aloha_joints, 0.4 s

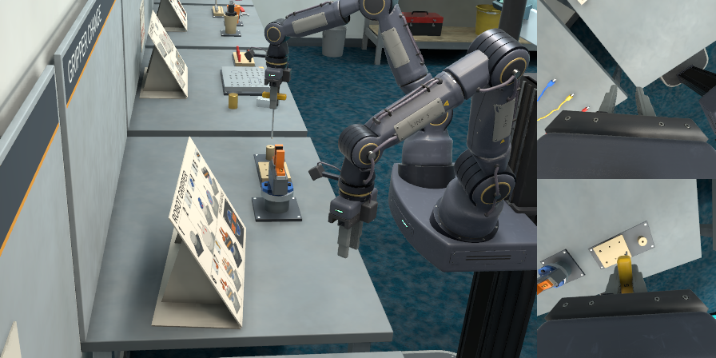R joints -1 27 -35 81 -2 67 -10, 467 -439 218, 1 0 -100, -32 -95 0, 17. L joints 7 14 -14 100 -17 60 -55, 410 381 205, 0 -1 -100, -68 -74 1, 32. Torso joints 579. Base. Camera 734 1535 921, -12 -89 -43, -99 11 5
[0.130, 0.251, -0.240, 1.740, -0.301, 1.053, -0.967, 0.30, -0.023, 0.464, -0.612, 1.408, -0.042, 1.162, -0.173, 0.15, 0.579, 0.000, 0.000, 0.000]

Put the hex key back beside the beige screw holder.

[0.130, 0.251, -0.241, 1.741, -0.301, 1.053, -0.967, 0.30, 0.193, 0.543, -0.525, 1.333, -0.019, 1.113, -0.613, 0.00, 0.579, 0.000, 0.000, 0.000]
